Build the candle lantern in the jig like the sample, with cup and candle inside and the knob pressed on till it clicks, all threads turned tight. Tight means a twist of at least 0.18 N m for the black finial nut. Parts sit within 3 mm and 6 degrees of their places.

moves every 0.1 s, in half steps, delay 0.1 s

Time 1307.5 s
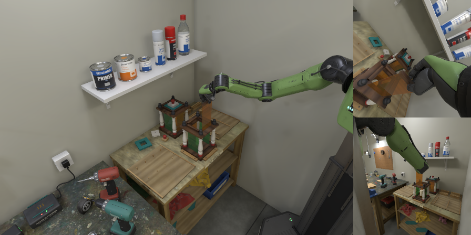C536 R533663515520592533425493566007t515535624i524556625m506557625r490538559e609645502

R500498502
hold
hold
hold
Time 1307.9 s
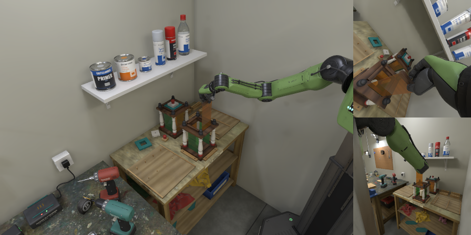C536 R533663516520592533425492566007t515535624i524556625m506557625r490538559e609645502

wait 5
R502500500
hold
hold
hold
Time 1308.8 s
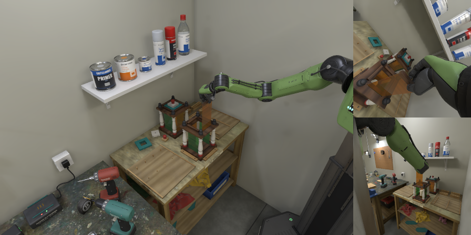C536 R533663516520592534425492566007t515535624i524556625m506557625r490538559e609645502

hold
R500498498
hold
hold
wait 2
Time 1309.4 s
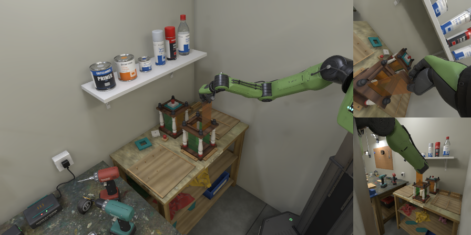C536 R533663516520592534425492566007t515535624i524556625m506557625r490538559e609645502

hold
R502502500
R502506500e500506500
R500506500e500508500
R500504498e500506500
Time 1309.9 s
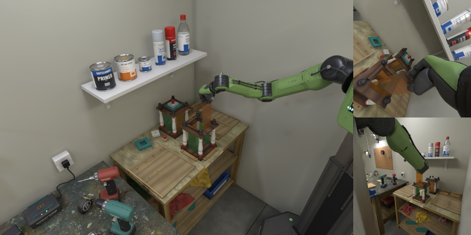C536 R533664516520592534425492566007t515535624i524556625m506557625r490538559e609645502

Re500502500
hold
hold
hold
R500506500e500508500
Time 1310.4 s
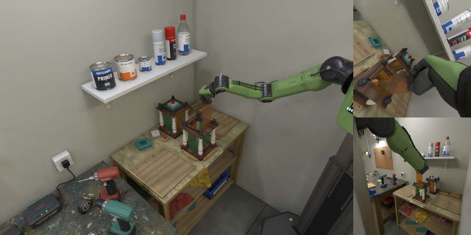C536 R533664515520592533425492566007t515535624i524556625m506557625r490538559e609646502

R500520500e500522500
R500534500e500536500
R500544500e502544500
R500552500e502546500
